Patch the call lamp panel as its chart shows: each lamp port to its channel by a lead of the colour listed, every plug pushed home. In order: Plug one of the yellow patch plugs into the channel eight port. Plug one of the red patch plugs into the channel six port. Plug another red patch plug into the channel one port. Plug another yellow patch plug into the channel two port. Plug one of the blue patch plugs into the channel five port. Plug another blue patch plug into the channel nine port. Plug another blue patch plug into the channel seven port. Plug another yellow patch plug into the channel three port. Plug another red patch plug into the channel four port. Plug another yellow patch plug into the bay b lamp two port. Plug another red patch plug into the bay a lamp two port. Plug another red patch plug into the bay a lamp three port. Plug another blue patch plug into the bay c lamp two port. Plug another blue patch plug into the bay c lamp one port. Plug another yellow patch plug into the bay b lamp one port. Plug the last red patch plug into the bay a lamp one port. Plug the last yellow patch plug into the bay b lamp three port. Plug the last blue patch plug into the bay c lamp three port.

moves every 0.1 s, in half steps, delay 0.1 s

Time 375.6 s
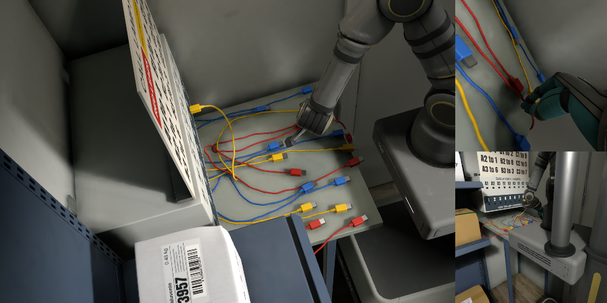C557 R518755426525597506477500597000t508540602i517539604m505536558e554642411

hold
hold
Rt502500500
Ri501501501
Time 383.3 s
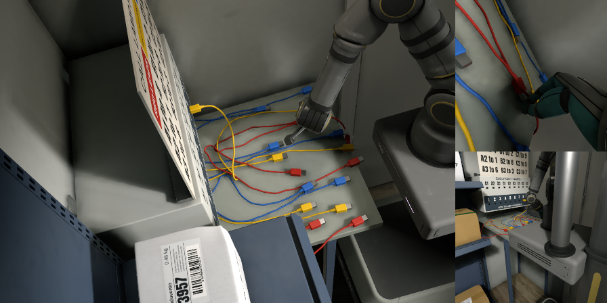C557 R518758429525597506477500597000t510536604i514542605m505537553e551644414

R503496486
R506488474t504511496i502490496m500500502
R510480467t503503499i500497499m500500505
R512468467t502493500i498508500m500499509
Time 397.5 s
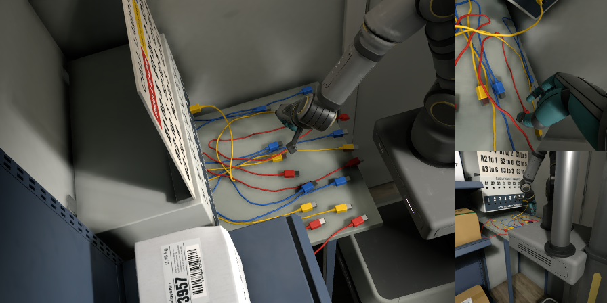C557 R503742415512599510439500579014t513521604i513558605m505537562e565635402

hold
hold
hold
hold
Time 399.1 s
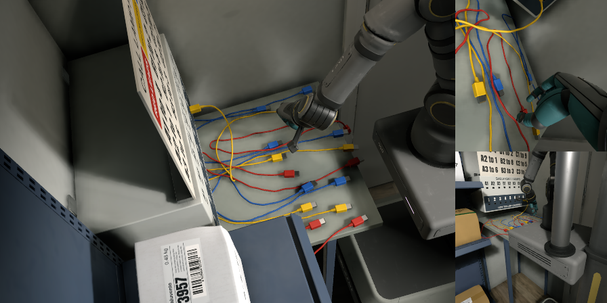C557 R504742416513599511439500579014t513521604i513558605m505537562e565636402

hold
hold
hold
hold
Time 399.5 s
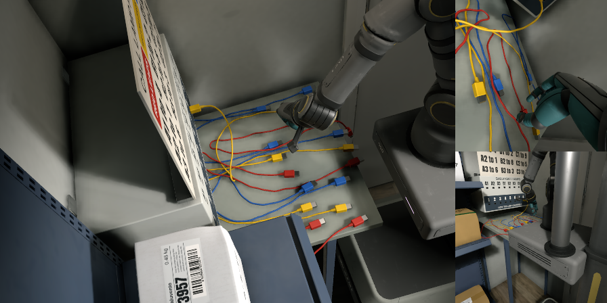C557 R504742416513599511439500579014t513521604i513558605m505537562e565636402

hold
hold
hold
hold
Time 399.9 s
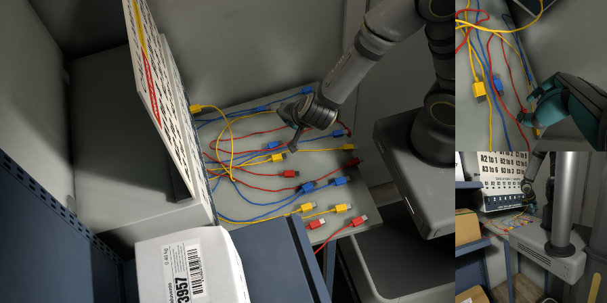C557 R504742416513599511439500579014t513521604i513558605m505537562e565636402

hold
hold
hold
hold
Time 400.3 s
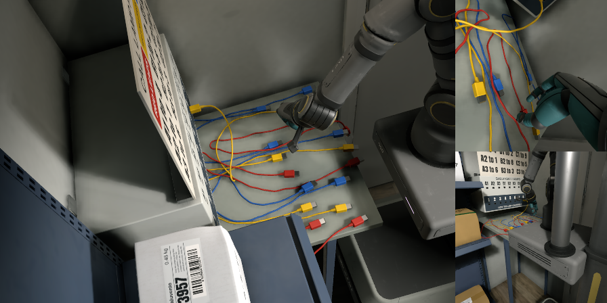C557 R504742416513599511439500579014t513521604i513558605m505537562e565636402

hold
hold
hold
hold
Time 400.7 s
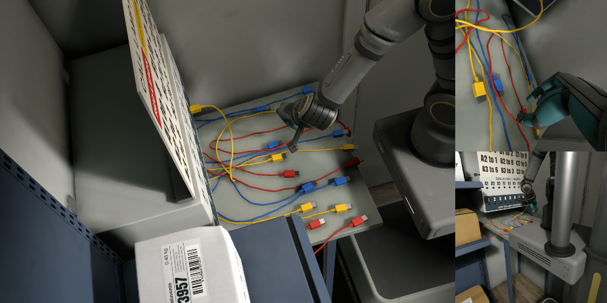C557 R504742416513599511439500579014t513521604i513558605m505537562e565636402

hold
hold
hold
R498498502500494494500
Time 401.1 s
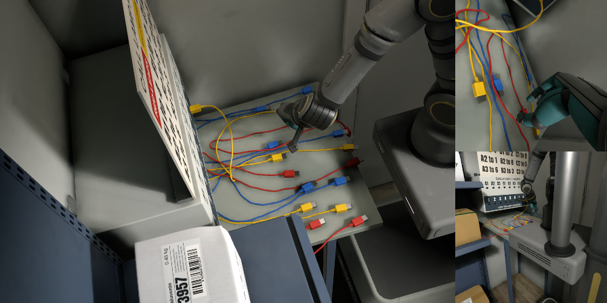C557 R504742416513599511439500579014t513521604i513558605m505537562e565636402

R498496504497488486500
R495494508494478474500e501502516
R495494512492468464500e500504524
R491492515489458457500
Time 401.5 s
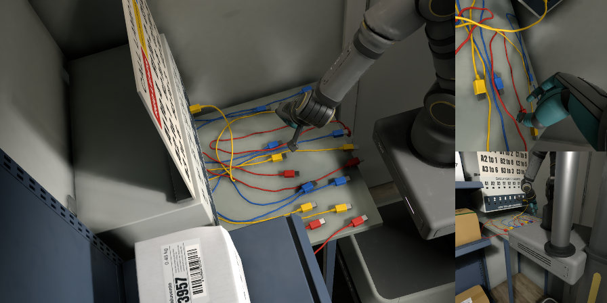C557 R504742416519598511435504576014t513521604i513558605m505537562e565636403

R491492517487450451500
R491490517483444449500
R491490517481440447500
R491490517479438449500
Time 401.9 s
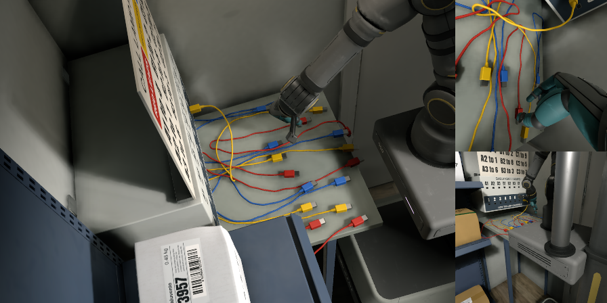C557 R503741419539591512422526557014t513521604i513558605m505537562e564637408

R493492514475436452500
R493496514473436456500e478536568
R495500512471436458500e476542570
R495506512469436460500e474548570
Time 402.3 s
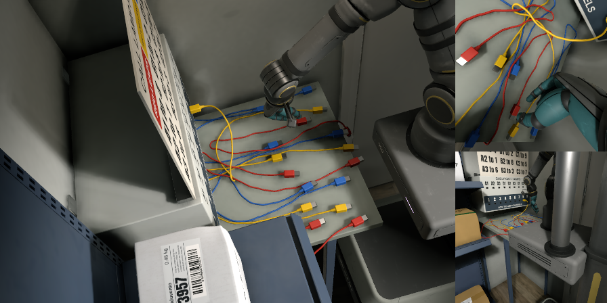C557 R503739421558580518419553525014t513521604i513558605m505537562e560641417

R497512510467434462500e472552566
R499516510466434466500e472556562
R499518510464434468500
R499520508462434470500
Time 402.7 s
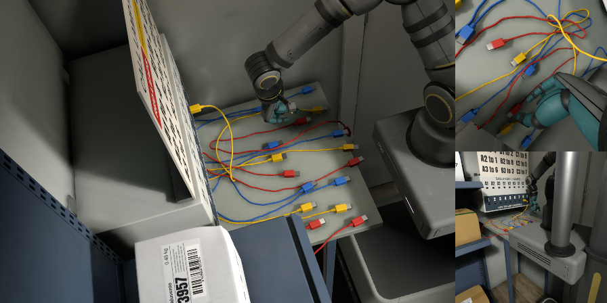C557 R503740423566571527430570488014t513521604i513558605m505537562e556649428

R499520508458434473500
R499520508456434477500
R501520508455436479500
R501518508453436481500
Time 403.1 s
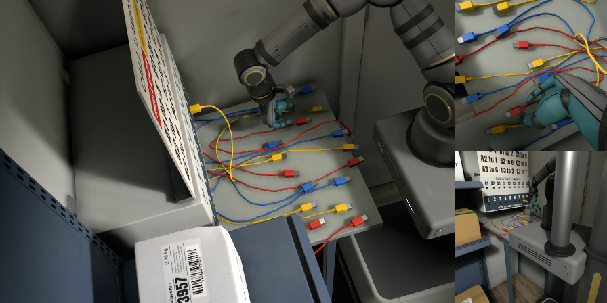C557 R502743425565568535452572450014t513521604i513558605m505537562e552658435

R501518510451438483500
R501518510449438487500e482568531
R501518510447440489500e486568529
R503518512445442492500e488566525
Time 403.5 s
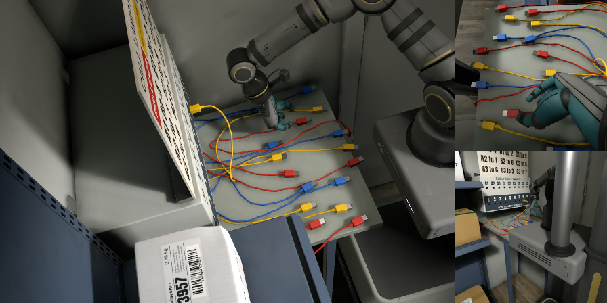C557 R502746427559571538480558421014t513521604i513558605m505537562e549668441

R501516512443444494500e485566519
R501516512446448496500e487562515
R501514512450452497500
R501510508460464499500
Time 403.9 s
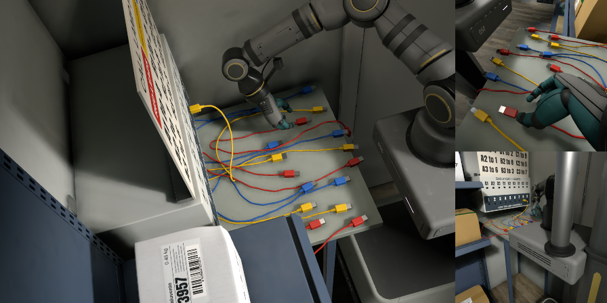C557 R502749428550580532509532406014t513521604i513558605m505537562e547678444

R502508506470474500500
R500504504482484499500
R500502502490492501500
hold
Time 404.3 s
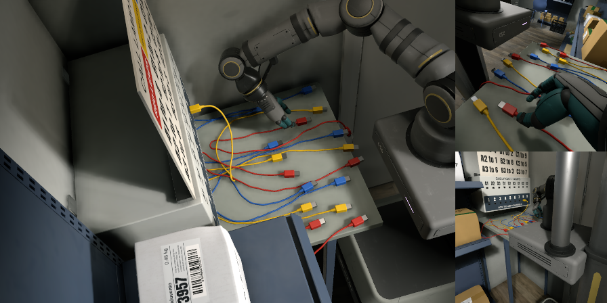C557 R502751429546586524525514404014t513521604i513558605m505537562e546684445

hold
hold
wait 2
R504508502
R508520503500502500500
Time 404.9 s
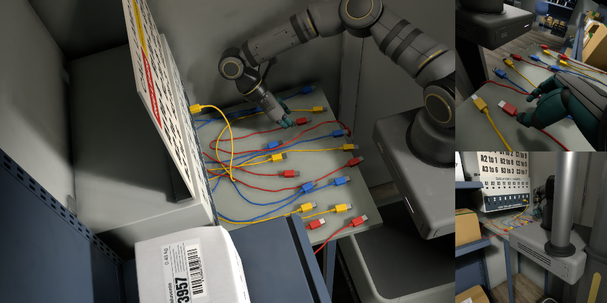C557 R502751429545586523527512404014t513521604i513558605m505537562e546685445

R516532507
R521540509t500502500i500497500
R521538511t500505500i500495500
R517530509i500495500
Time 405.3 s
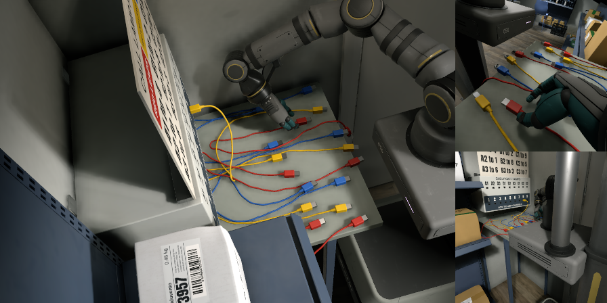C557 R505756430545586523526512404012t513522604i513557605m505537562e547686446

R510518505t500504500i500494500
R504510502t500504500i500494500
Rt500504500i500498500
Rt500504499i501495498m500500499
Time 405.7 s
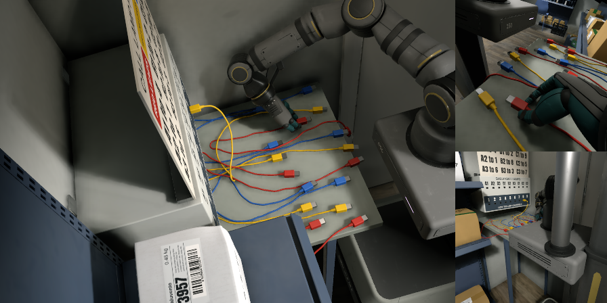C557 R506759431545586523526512404006t513525605i513552606m505537562e548687447

Rt501509497i502490496m500500497
Rt501513496i502486495
Rt501513496m500500497
Rm500500497
R500498500t501513496
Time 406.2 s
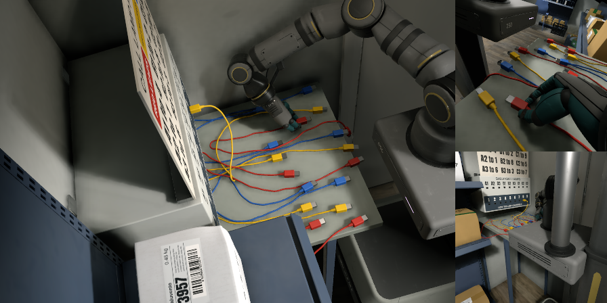C557 R506759431545586523526512404004t513526604i513550605m505537560e548687447

R500492500m500500497
R500484500502502500500
R498470498506506500500
R496458494512512499500m500500498
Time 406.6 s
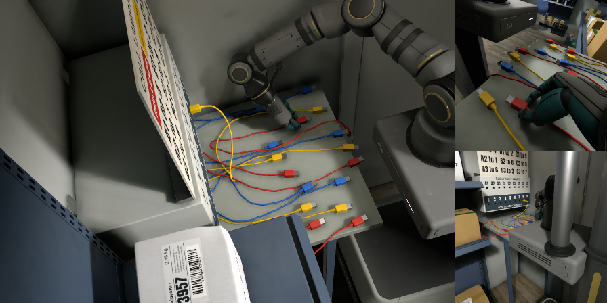C557 R506758431545586523526512404004t513527604i513550605m505537556e548686447

R493452492524522500500
R489450489534534500500e514450493
R487450485542546501500m500501498e515442489
R485452483548556503500e515438485
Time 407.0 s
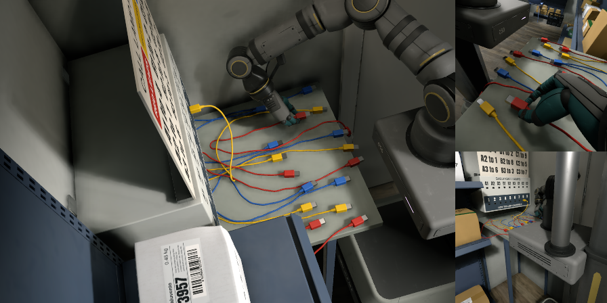C557 R506751431548583527516522404004t513527604i513550605m505537555e549680447

R483454483551560507500e517434481
R483456483549564509500
R481458483547566511500
R479460483545568511500
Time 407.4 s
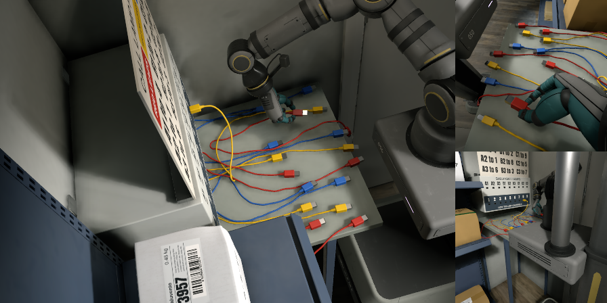C557 R503744428555577533487547413005t513527604i513550605m505538553e552670444

R475462484543570513500
R473464482539570515500
R471464482537572520500
R469466480533572522500
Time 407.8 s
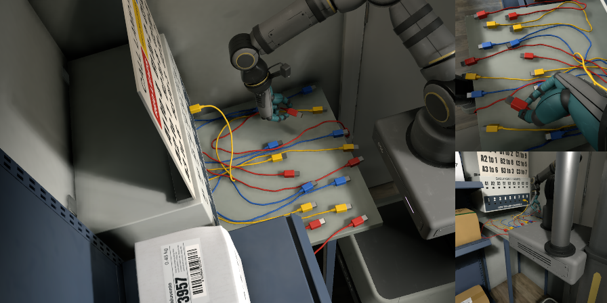C557 R500738426562573529455563437005t512527604i513550605m505538553e554660438

R467466480532574524500e519448457
R467468480528574526500
R469468482526574528500
R471466482524574531500
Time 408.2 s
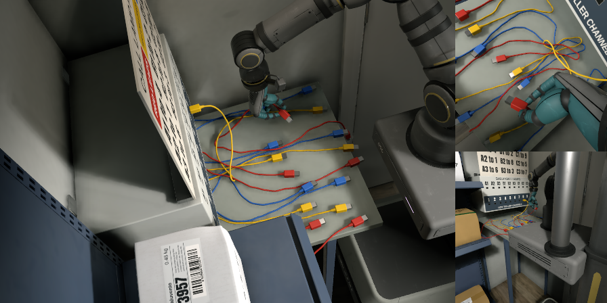C557 R495733422562576517429564472005t512527604i513550605m505538553e556652431

R471466482520572533500
R471466482516572533500
R471466482514572537500
R471468482511572539500
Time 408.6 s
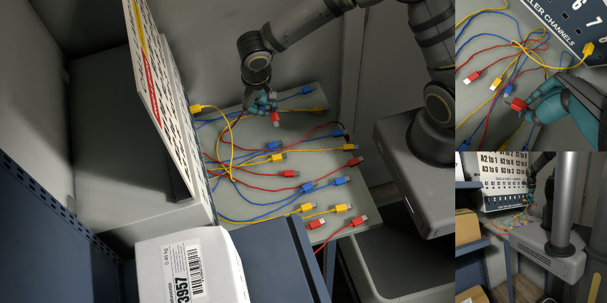C557 R490728419553585504415552511005t512527604i513550605m505538553e560644422

R471470482509572542500
R471474482507570544500
R469480482503570546500
R467484482501568548500
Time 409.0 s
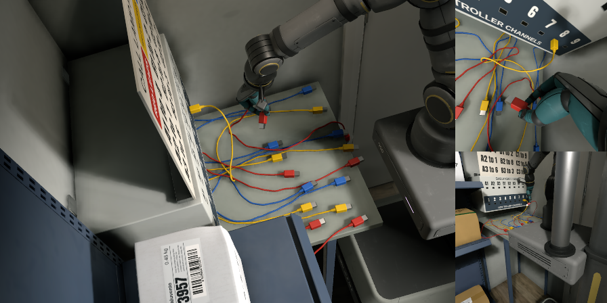C557 R485723416533594492418532546005t512527604i513550605m505538553e564638412

R465488482497566550500
R465492482495564552500
R465494482493562553500
R465498480492560555500t502513496
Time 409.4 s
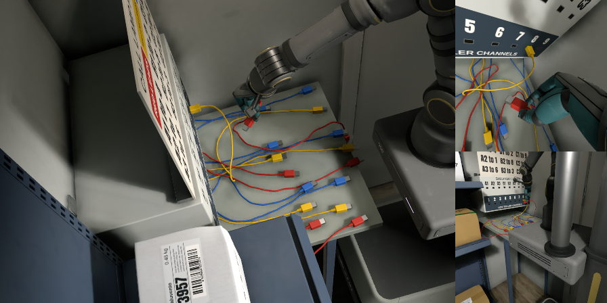C557 R479722413503599486434513574005t512527604i513550605m505538553e566635404

R463500480490558555500
R459502479488552555500e478506497
R453506479487544549500
R447510479488534539500
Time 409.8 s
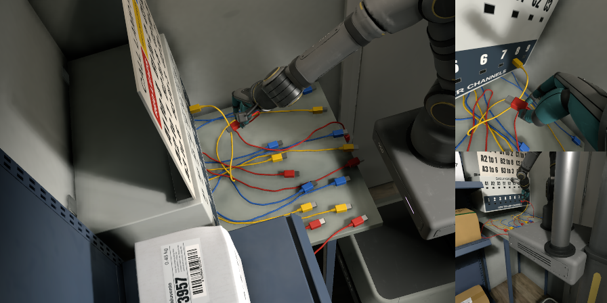C557 R472721410470594485458501591005t513527604i513550605m505538553e565635401

R443514482492522527500
R443516486
R453514489
R463512492
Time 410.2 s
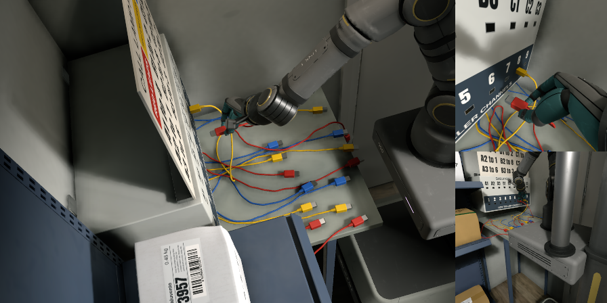C557 R463723407452587487472499596005t513527604i513550605m505538553e557639404

hold
hold
hold
hold
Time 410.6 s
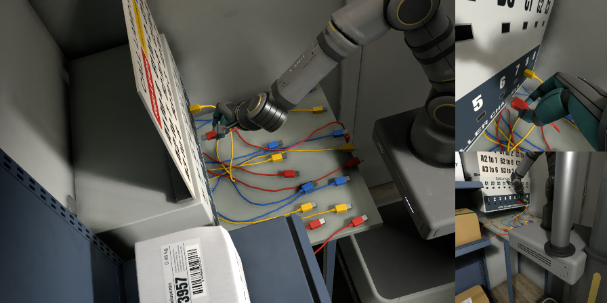C557 R459725406451586487473499596005t513527604i513550605m505538553e553641405

R494498502490502497500
R490498505482504493500
R488498505482504493500
R490498503
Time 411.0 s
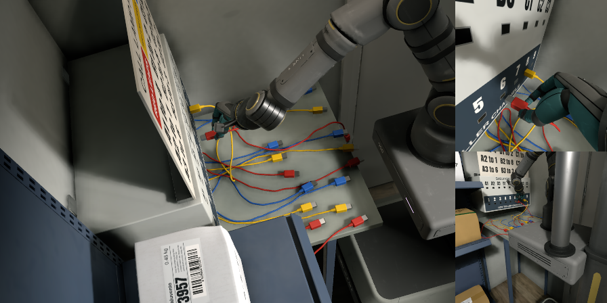C557 R458724406452586484474503596005t513527604i513550605m505538553e553641406

R490498499
R488498497
R488500497
R488500497
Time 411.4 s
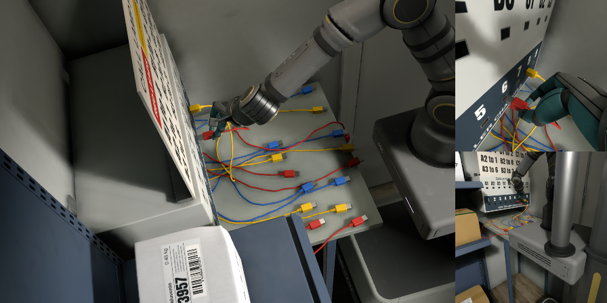C557 R457724406454586480475509596005t513527604i513550605m505538553e552642407

R488500497
R488500497
R488500499
hold
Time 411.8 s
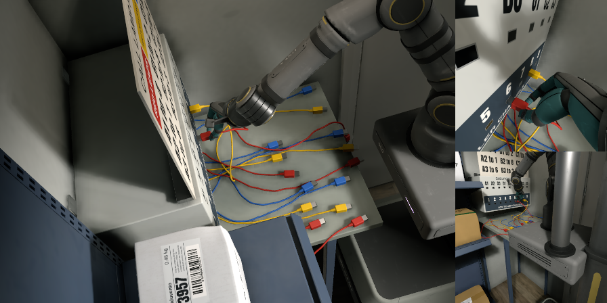C557 R455724405454586480475509596005t512527604i513550605m505538553e551643407

hold
Rt504513496
hold
hold
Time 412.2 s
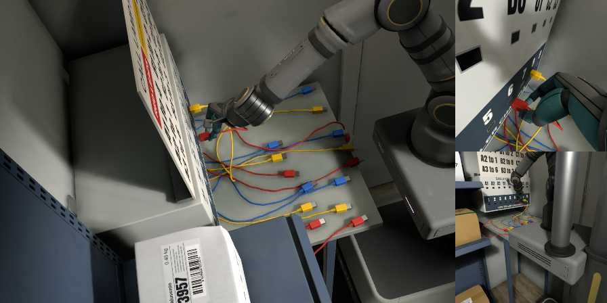C557 R454724405454586480475509596005t512527604i513550605m505538553e550643407

R496500498t505523490i504478490m500499501
R496500496t506534482i507468481
R493500492t507536479i508465478
R491500489t507536479i508464477m500500499
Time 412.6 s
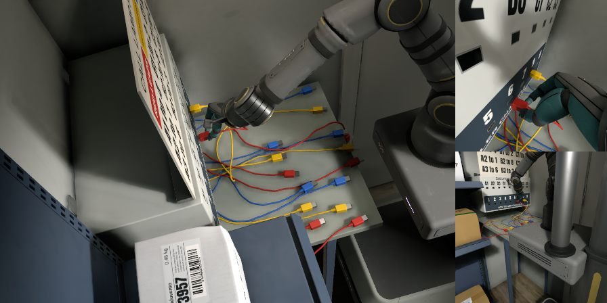C557 R454724405454586480475509596003t512529604i513550605m506537554e550643407

R487500487
R483500485m500501499
R479500483
R477502483
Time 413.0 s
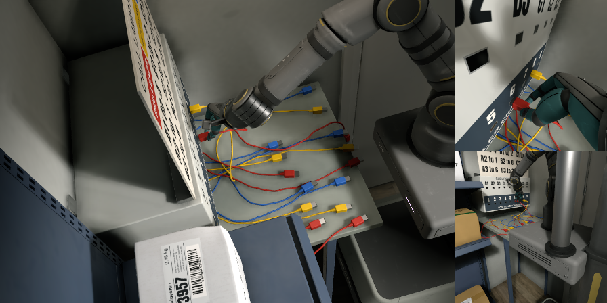C557 R454724405454587481476508597002t511529603i513551605m506538553e549644407

R475502484
R473502484t507534480i509463476
R477502487
R477500489
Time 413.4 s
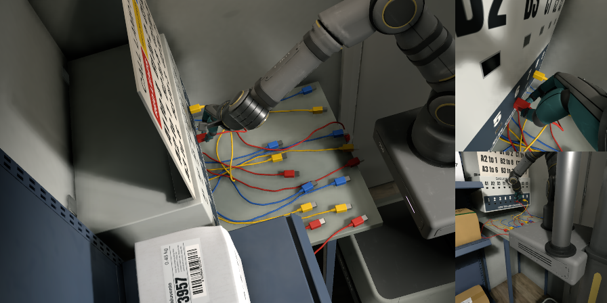C557 R452724404454587481476508597002t510530603i513551606m506538553e548645407

hold
R481502489
hold
hold
R485504491t508527488i506470484
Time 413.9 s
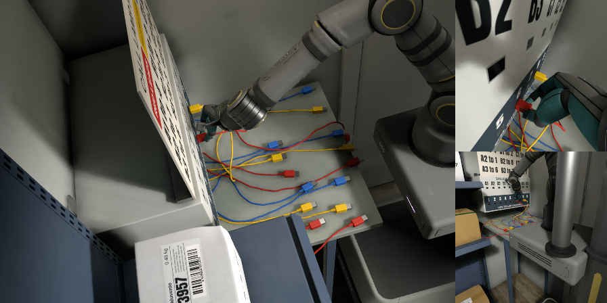C557 R451724404454587481476509597002t507530603i513551606m506538553e547645407

R488504493t503510497i502489496
R492504497t500499500i500501500
R498504502t501500500
R504502506t501499500
